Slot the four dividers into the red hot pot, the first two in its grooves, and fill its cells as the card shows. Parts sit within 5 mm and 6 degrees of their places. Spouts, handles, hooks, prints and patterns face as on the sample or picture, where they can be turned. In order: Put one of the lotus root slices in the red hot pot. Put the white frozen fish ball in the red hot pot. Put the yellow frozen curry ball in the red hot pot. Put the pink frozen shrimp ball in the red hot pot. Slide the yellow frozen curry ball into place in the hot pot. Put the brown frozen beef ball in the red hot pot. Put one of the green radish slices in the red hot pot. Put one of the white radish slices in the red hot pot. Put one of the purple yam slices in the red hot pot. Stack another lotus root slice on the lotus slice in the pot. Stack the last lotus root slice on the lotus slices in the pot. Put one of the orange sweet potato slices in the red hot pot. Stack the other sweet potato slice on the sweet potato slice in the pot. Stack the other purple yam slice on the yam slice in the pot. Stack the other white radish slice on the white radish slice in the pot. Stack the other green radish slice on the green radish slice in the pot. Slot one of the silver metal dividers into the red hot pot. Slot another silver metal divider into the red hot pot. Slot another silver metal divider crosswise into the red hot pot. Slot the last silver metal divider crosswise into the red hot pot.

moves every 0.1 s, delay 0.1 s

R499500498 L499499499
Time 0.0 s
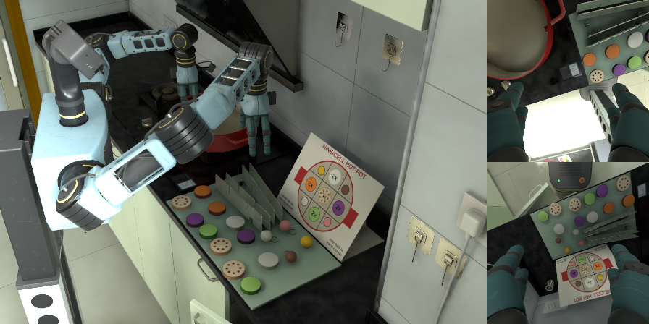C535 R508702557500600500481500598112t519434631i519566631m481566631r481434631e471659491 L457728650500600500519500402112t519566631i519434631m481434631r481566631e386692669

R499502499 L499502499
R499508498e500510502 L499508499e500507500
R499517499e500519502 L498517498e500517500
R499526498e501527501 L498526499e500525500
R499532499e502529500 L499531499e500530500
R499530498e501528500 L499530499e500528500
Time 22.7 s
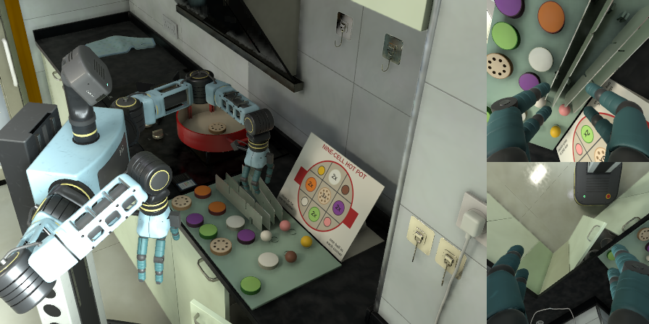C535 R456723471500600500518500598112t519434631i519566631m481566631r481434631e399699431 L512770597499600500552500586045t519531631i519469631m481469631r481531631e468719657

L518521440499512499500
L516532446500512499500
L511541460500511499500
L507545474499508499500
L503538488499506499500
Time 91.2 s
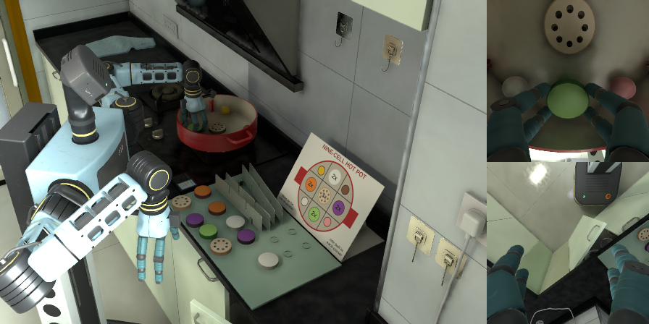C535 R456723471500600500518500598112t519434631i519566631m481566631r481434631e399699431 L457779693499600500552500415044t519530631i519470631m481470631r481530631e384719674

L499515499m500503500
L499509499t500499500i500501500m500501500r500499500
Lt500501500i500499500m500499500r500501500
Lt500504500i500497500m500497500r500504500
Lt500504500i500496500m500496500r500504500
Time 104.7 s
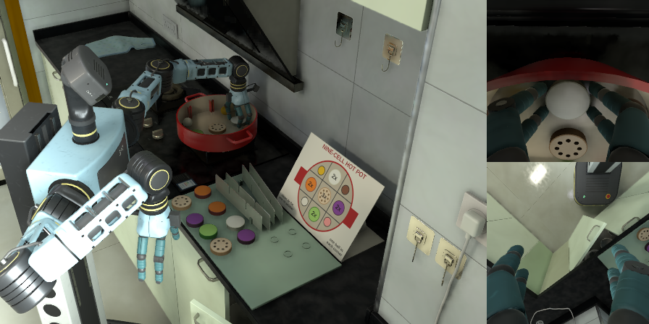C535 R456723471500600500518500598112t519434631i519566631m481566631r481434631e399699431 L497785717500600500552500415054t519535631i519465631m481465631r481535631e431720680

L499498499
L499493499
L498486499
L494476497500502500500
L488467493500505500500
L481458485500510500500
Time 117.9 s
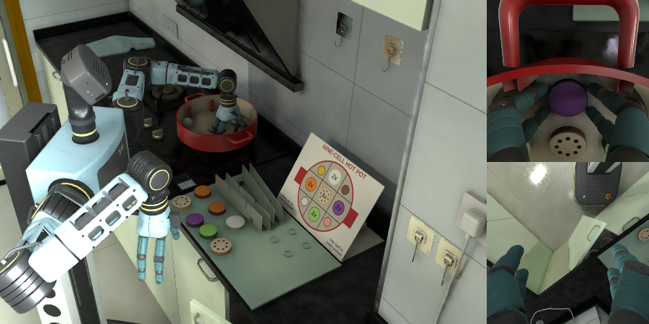C535 R456723471500600500518500598112t519434631i519566631m481566631r481434631e399699431 L489783685502600497415500448051t519534631i519466631m481466631r481534631e412718681

L500451493500497500500
L501451483500496500500t500506500i500494500m500494500r500506500
L502462466500495501500t500508500i500492500m500492500r500508500
L504475451500495501500t500506500e511504501
L505488439500495501500
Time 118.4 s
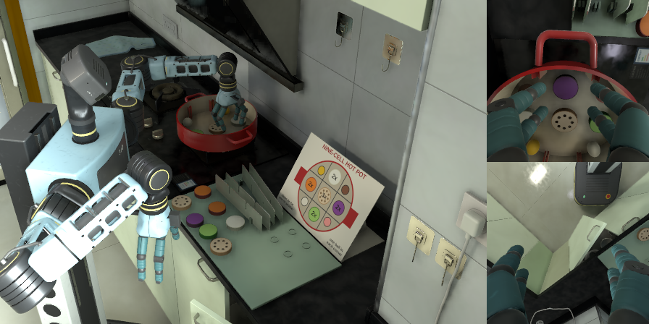C535 R456723471500600500518500598112t519434631i519566631m481566631r481434631e399699431 L490765680503600497417500444060t519539631i519462631m481462631r481538631e412717681

L506495433500495501500
L506499430500495500500
L505500430499494500500
L505501429499494500500
L506501429499493501500
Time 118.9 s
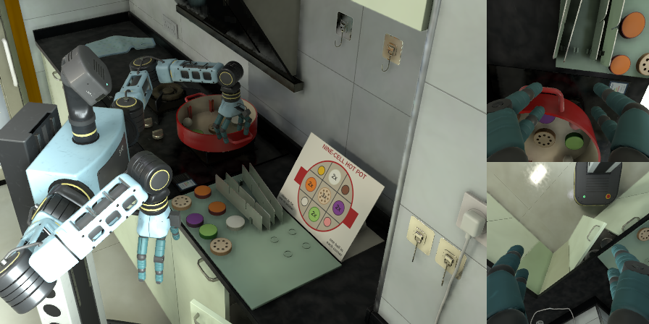C535 R456723471500600500518500598112t519434631i519566631m481566631r481434631e399700431 L492762656502600498421500439066t519541631i519459631m481459631r481542631e421718681

L506502429499494501500
L506502429499493500500
L506502429499493500500
L506502429500493500500e556502476
L506502429500493500500e557501470
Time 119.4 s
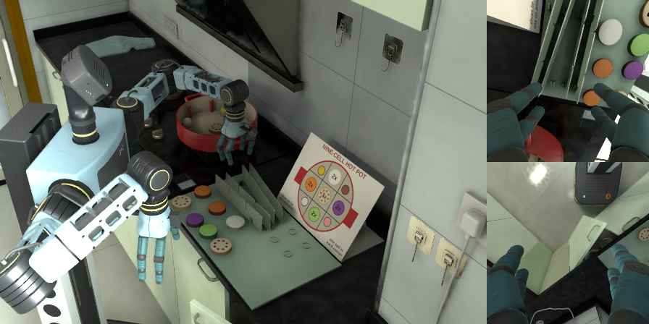C535 R456723471500600500518500598112t519434631i519566631m481566631r481434631e399700431 L496763623501600498428500430066t519541631i519459631m481459631r481542631e440719677

L506503429499493500500e556500465
L505503429499493500500e553502460
L506502429499493500500e551502454
L506502429499494500500e548501449
L506502429499494500500e543500445
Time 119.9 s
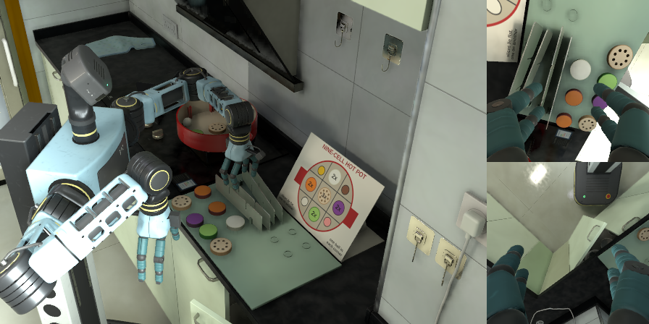C535 R456723471500600500518500598112t519434631i519566631m481566631r481434631e399700431 L499764594501600499436500423066t519541631i519459631m481459631r481542631e464719662

L505502429499493500500e538499442
L505502429500493500500e531498439
L505502429500493499500
L506503430500494499500
L506503430499494499500
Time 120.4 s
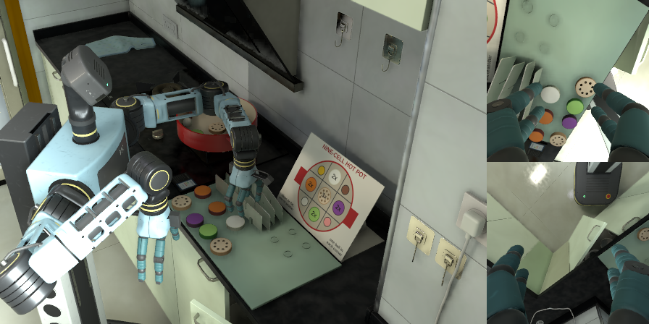C535 R456723471500600500518500598112t519434631i519566631m481566631r481434631e399699431 L502765564500600500444500417066t519541631i519459631m481459631r481542631e480719637

L506504430499494499500
L505508432499494500500
L505516435499494500500
L505530446499494499500e494511445
L503544458499494499500e492517457
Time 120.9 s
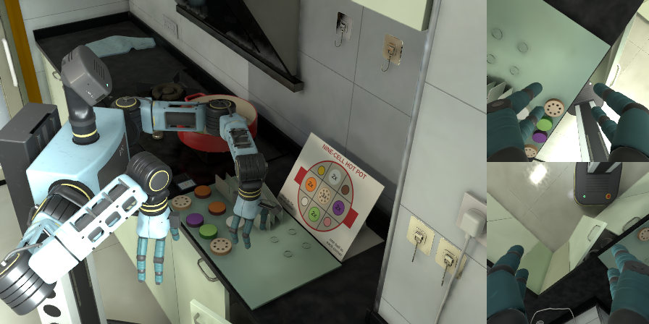C535 R456723471500600500518500598112t519434631i519566631m481566631r481434631e399700431 L505768534499600500451500413066t519541631i519459631m481459631r481542631e484720608

L502553475499495499500e493521472
L501554488499496499500e494524485
L501543497499497499500e496520494
L499530500e497515498
L499516501e499507497
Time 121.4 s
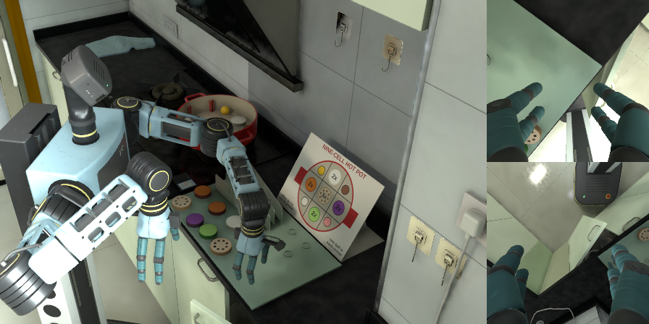C535 R456723471500600500518500598112t519434631i519566631m481566631r481434631e399699431 L507787523499600500458500409066t519541631i519459631m481459631r481542631e481727595

hold
hold
hold
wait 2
L499500502
L499500503
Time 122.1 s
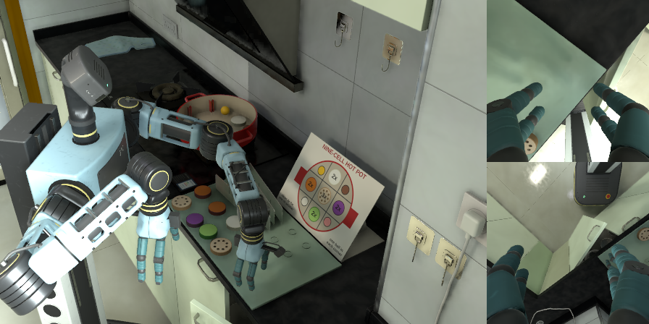C535 R456723471500600500518500598112t519434631i519566631m481566631r481434631e399699431 L507792523500600500458500409066t519541631i519459631m481459631r481542631e481729595

hold
hold
hold
B499501500
B495506500
B486516500
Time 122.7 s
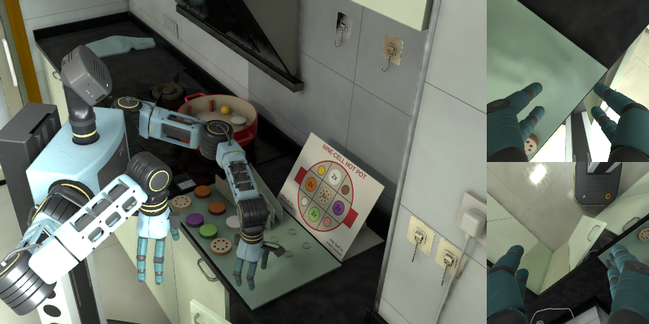C535 R456723471500600500518500598112t519434631i519566631m481566631r481434631e399700431 L507792523500600500458500409066t519541631i519459631m481459631r481542631e481729596

B476528500
B468537500
B463543500
B460546499
B461545499
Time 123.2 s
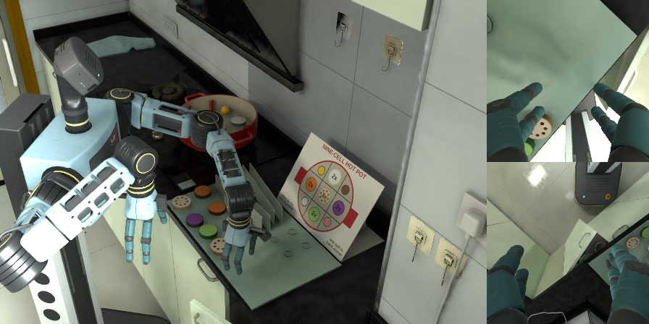C535 R445722488500600500518500598112t519434631i519566631m481566631r481434631e389699448 L497791540500600500458500409066t519541631i519459631m481459631r481542631e472729613

B466540500
B473532500
B482522500
B491510500
hold
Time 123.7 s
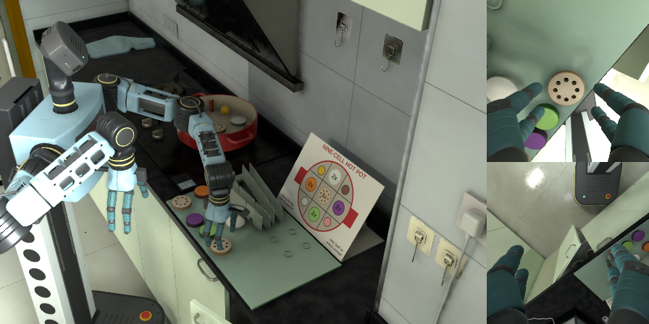C535 R433722510500600500518500598112t519434631i519566631m481566631r481434631e376699469 L484791562500600499458499409066t519541631i519459631m481459631r481542631e459729633

hold
hold
hold
hold
hold
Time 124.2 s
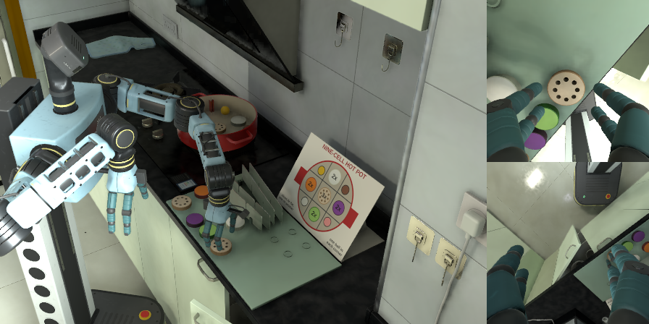C535 R433723509500600501518499598112t519434631i519566631m481566631r481434631e376700469 L484792561500600500458500409066t519541631i519459631m481459631r481542631e458729634

hold
hold
L500504501
L500508502
L500517502
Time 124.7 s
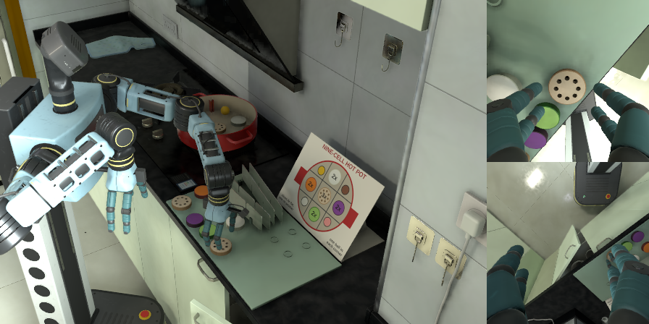C535 R433723510500600500518500598112t519434631i519566631m481566631r481434631e376700470 L484792562500600500458500409066t519541631i519459631m481459631r481542631e458729634

L500522501
L500522501
L500517501
L499510501500500499500
hold
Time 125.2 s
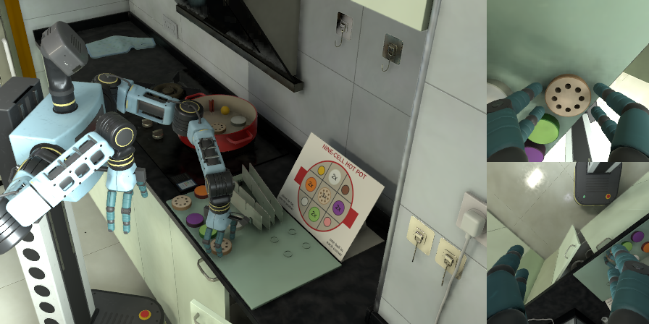C535 R433723510500600500518500598112t519434631i519566631m481566631r481434631e376700470 L484800562499600500458500409066t519541631i519459631m481459631r481542631e457733633

hold
Lt500495500i500505500m500505500r500495500
hold
Lt500495500i500505500m500505500r500495500
Lt500495500i500505500m500505500r500495500
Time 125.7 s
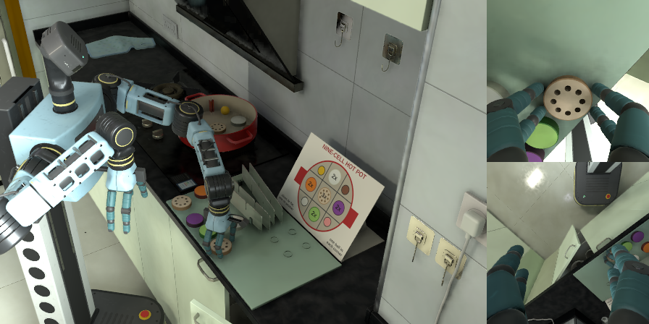C535 R432723510500600500518500598112t519434631i519566631m481566631r481434631e376700470 L484801562500600500458500409060t519538631i519462631m481462631r481539631e457734633

Lt500495500i500505500m500505500r500495500
Lt500499500i500505500m500505500r500495500
Lt500501500i500499500m500499500r500499500
Lt500497500i500503500m500503500r500497500
L500498501
L500493501
L499486502t500498500i500504500m500504500
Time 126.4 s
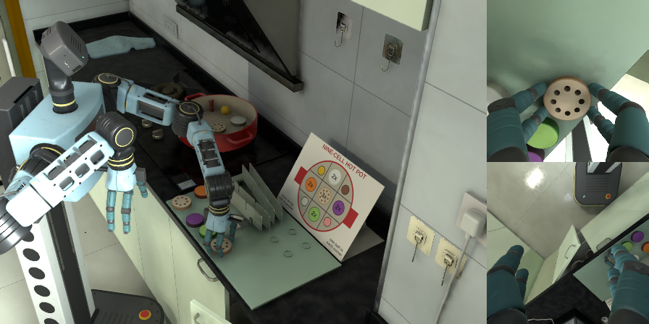C535 R433723510500600500518500598112t519434631i519566631m481566631r481434631e376700470 L484801562500600500458500409053t519534631i519465631m481465631r481534631e457734633

L499476506
L499468512500499500500
L498464528r500497499e509483531
L497464544500498501500e510482545
L497467558500498501500e508483557
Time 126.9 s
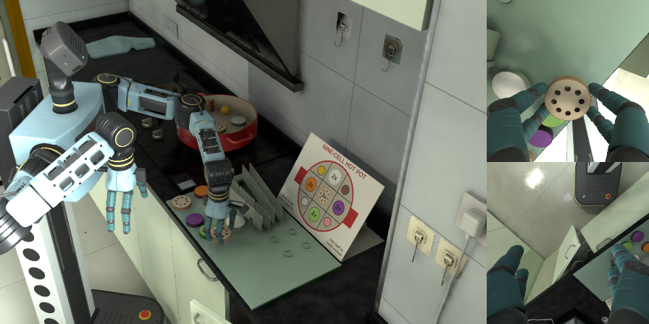C535 R432723510500600500518500598112t519434631i519566631m481566631r481434631e376700470 L484790567501600500459500409052t519534631i519466631m481466631r481534631e459730638

L497471565500498501500e503485562
L496474568501498500500
L496475569501497501500
L496475568501497501500
L496475569501497501500
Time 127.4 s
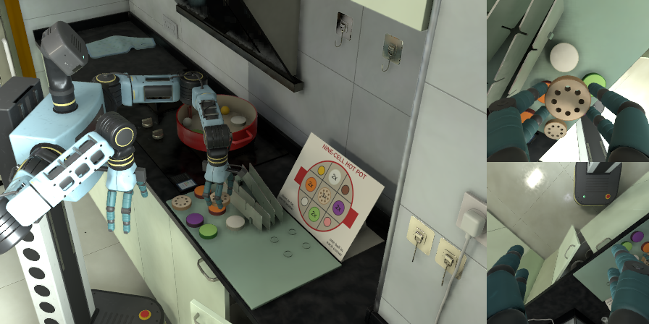C535 R433723510500600500518500598112t519434631i519566631m481566631r481434631e376700469 L483779591501600499462500408052t519534631i519466631m481466631r481533631e460723665

L496475569501497501500
L496475569501497501500
L496475569501497501500e469490553
L496476569501497501500e464489550
L496477569501497501500
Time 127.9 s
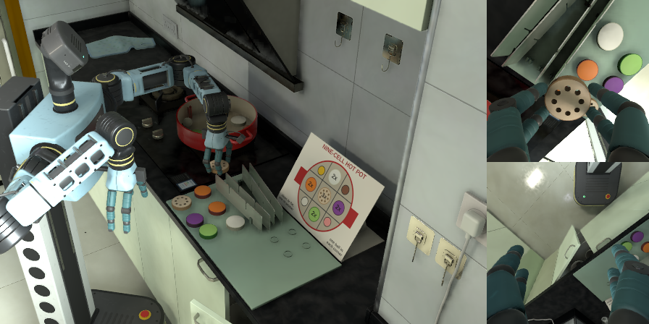C535 R433723510500600500518500598112t519434631i519566631m481566631r481434631e376700469 L481767623501600499466500406051t519534631i519466631m481467631r481533631e450720690

L496480570501497501500
L496483570501497500500i500502499m500502499r500498500
L496486571501497500500
L496489572501497500500
L496492573501497501500m500502500
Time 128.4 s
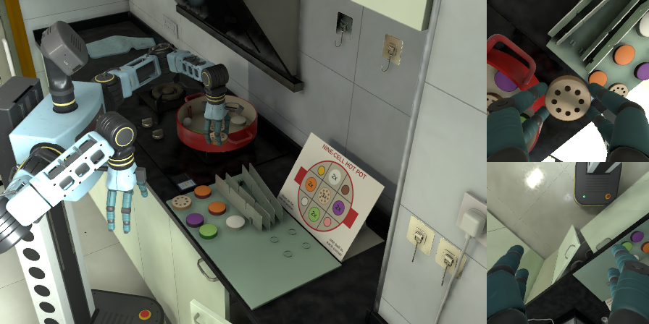C535 R433723510500600500518500598112t519434631i519566631m481566631r481434631e376700469 L480760652501600500470500405051t519534631i519466631m481467631r481533631e432717708

L496495573
L496497573501498501500
L496499573501498500500
L496500572501497500500
L496500567
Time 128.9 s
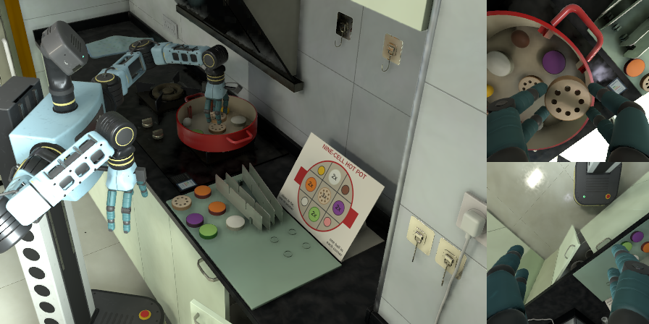C535 R433723510500600500518500598112t519434631i519566631m481566631r481434631e376700470 L478758682500600499473500404051t519534631i519466631m481466631r481533631e413718717

L496500560501498500500
L496500546
L497500532
L498499517
Lt500498499
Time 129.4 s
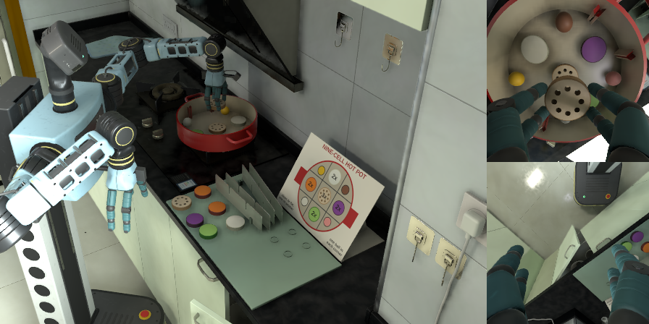C535 R433723510500600500518500598112t519434631i519566631m481566631r481434631e376699470 L477758703500600500475500403051t519534631i519466631m481466631r481533631e404718719

L499499502
hold
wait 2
Lt500499500
L499499498
hold
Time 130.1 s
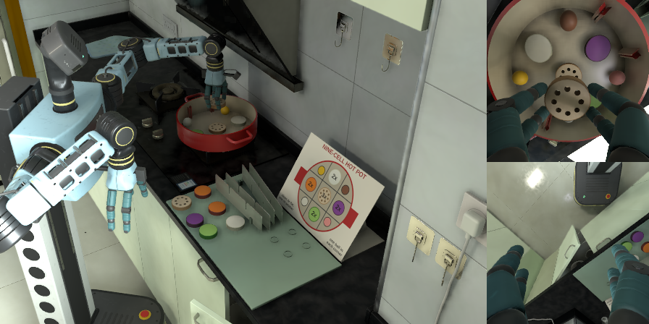C535 R433723510500600500518500598112t519434631i519566631m481566631r481434631e376699470 L477758705500600500475500403051t519533631i519466631m481466631r481533631e403717719

hold
L498499499
hold
hold
hold
L499504500
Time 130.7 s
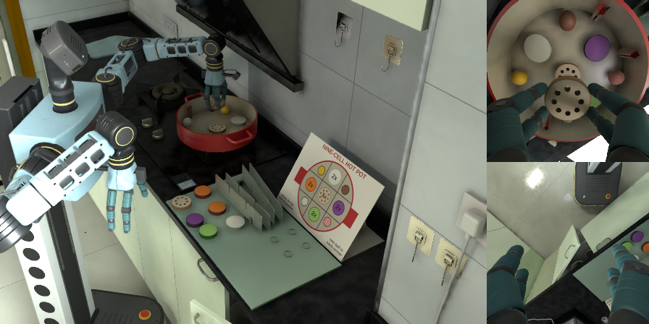C535 R433723510500600500518500598112t519434631i519566631m481566631r481434631e376699470 L477758704500600500475500403051t519533631i519466631m481466631r481533631e403717719

L499510500
L499521500
L499532501e497504502
L498541501e497504502
L498543501e498504501
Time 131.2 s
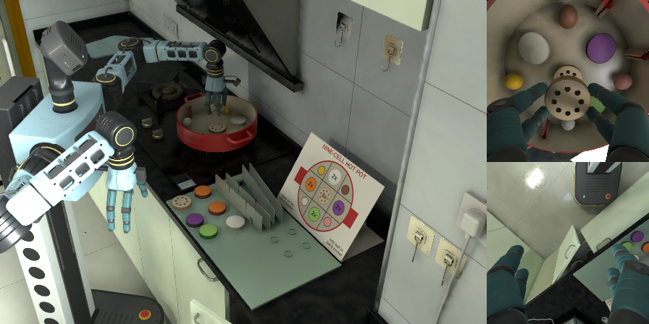C535 R433723510500600500518500598112t519434631i519566631m481566631r481434631e376700470 L477765704500600500476500403051t519533631i519466631m481466631r481533631e402718719

L498537500e499502501
L499529500e500502500
L499520499
L499513499i500502500
L499507499t500499500i500501500m500501500r500499500
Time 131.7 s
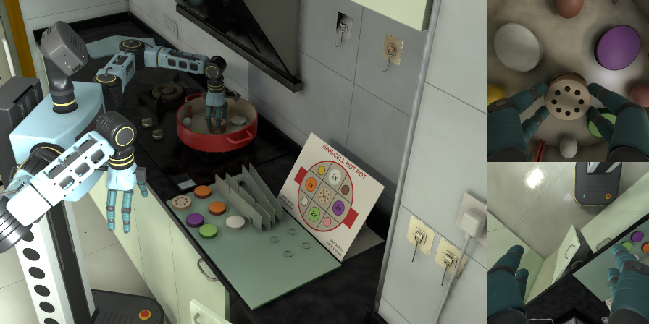C535 R433723510500600500518500598112t519434631i519566631m481566631r481434631e376700470 L477780705500600500476500403051t519533631i519466631m481466631r481533631e402719719

Lt500501500i500499500m500499500r500501500
L499500500t500504500i500497500m500497500r500504500
Lt500506500i500495500m500494500r500506500
Li500495500
hold
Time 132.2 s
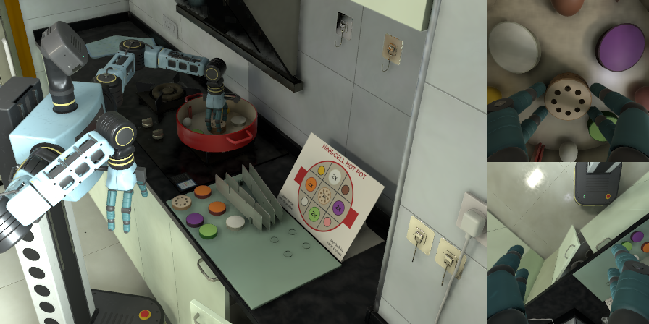C535 R433723510500600500518500598112t519434631i519566631m481566631r481434631e376700470 L477782705500600500476500403059t519538631i519462631m481463631r481537631e402719719

Lr500502500
L499498500
L499493500
L499485499
L498472497500501500500
L497462492500503500500t500502500i500498500m500498500r500502500
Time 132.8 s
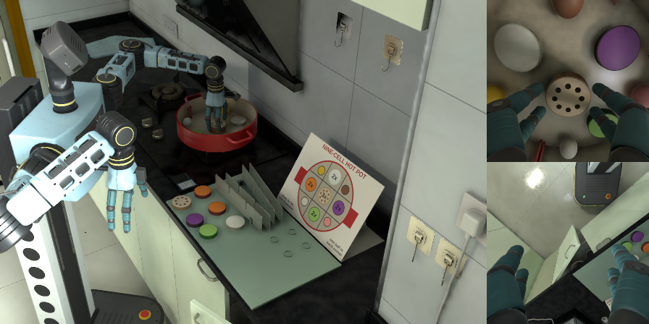C535 R433723510500600500518500598112t519434631i519566631m481566631r481434631e376700470 L477779705500600500475500403063t519539631i519460631m481460631r481540631e402719719

L494459479500505500500
L491463463500507500500
L489474447500508501500
L487485437500509501500
L485494431499509501500
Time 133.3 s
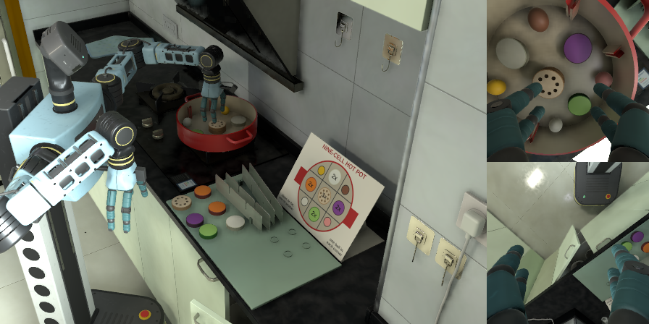C535 R432723510500600500518500598112t519434631i519566631m481566631r481434631e376700470 L474764692500600501467501405066t519541631i519459631m481459631r481541631e403718719

L484498430499509500500
L484500429499508500500
L484502429499508500500
Re501500500 L484506429499509501500e542499485
L484510429499510501500
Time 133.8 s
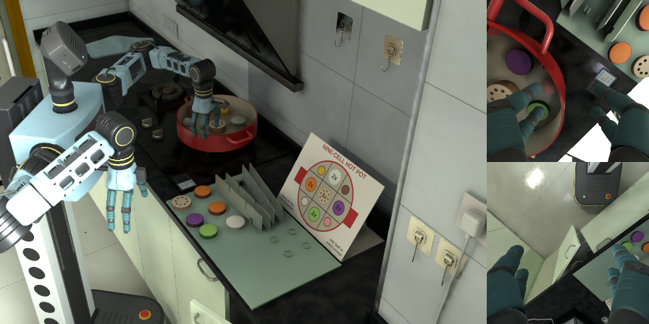C535 R433723510500600500518500598112t519434631i519566631m481566631r481434631e376700470 L468764662501600501456501410067t519541631i519458631m481459631r481541631e414719717

L484517432499511500500
L483525435499512500500
L481532439499511500500
L477536442499510500500
L473538445498509500500e537514466
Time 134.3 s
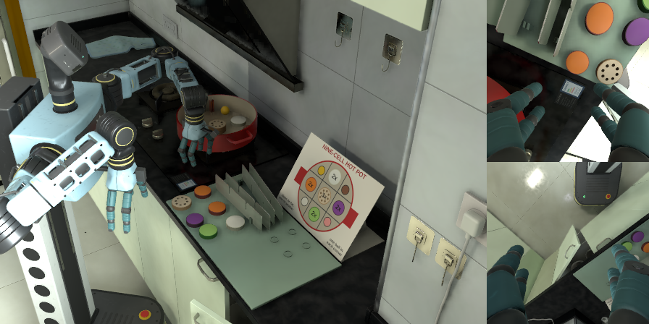C535 R433723510500600500518500598112t519434631i519566631m481566631r481434631e376700469 L462773635500600501442501418067t519541631i519458631m481459631r481541631e433720707

L470539448498508500500e534516464
L470541455498507501500e529518464
L474541464499506500500
L482535477499505500500
L490526488
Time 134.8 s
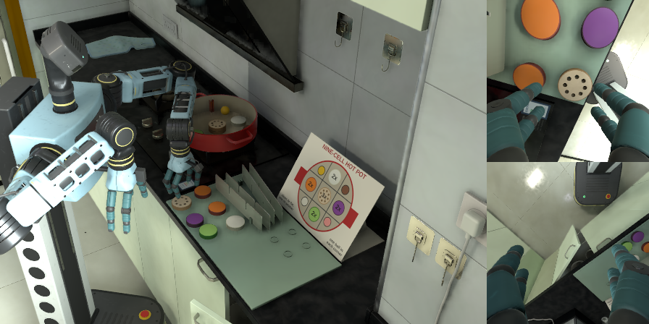C535 R433723510500600500518500598112t519434631i519566631m481566631r481434631e376700469 L452790615500600501434501425067t519541631i519458631m481459631r481541631e448727692

L495515496
hold
hold
hold
hold
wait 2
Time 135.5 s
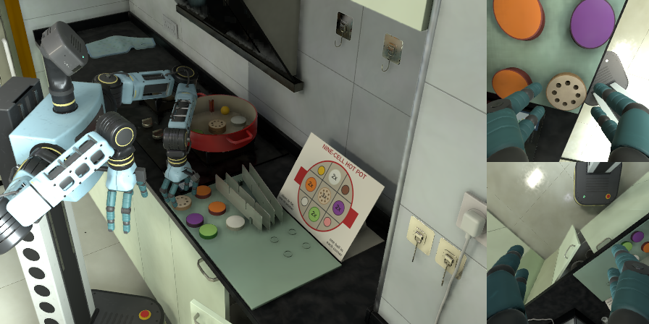C535 R433723510500600500518500598112t519434631i519566631m481566631r481434631e376700470 L450795613500600500432500426067t519541631i519458631m481459631r481541631e449730689

L500500501
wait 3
L499505503
L499511504
L499516504
L499517503
